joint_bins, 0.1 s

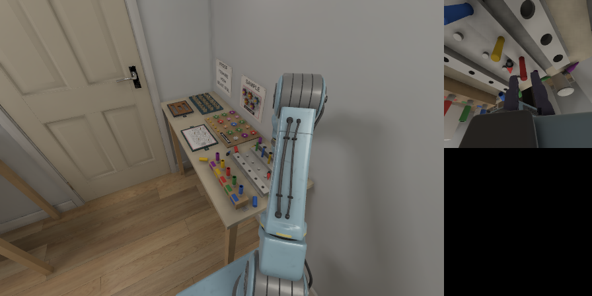R joints 38 39 -5 100 -13 57 -28, 434 -335 61, -12 6 -99, -50 -87 1, 20. Torso joints 492. Camera 15 147 664, 67 -34 -66, -45 -89 0

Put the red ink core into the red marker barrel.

129 129 128 128 128 127 128 70 128
